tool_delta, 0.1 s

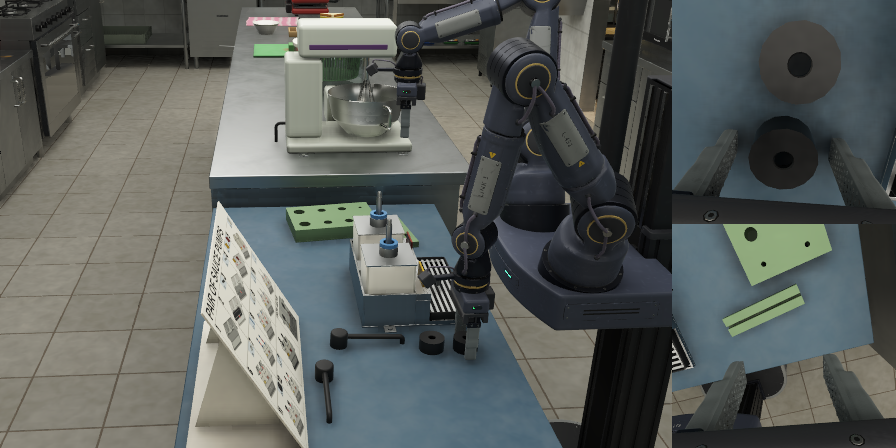R 178 549 1840, 0 100 0, 9 0 100, 61. L 261 804 1272, 0 100 0, -8 1 100, 72. Base. Camera 820, 1 40 92, 100 -1 0

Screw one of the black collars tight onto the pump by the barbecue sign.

R500500500 L500500500500500500462 B500500500
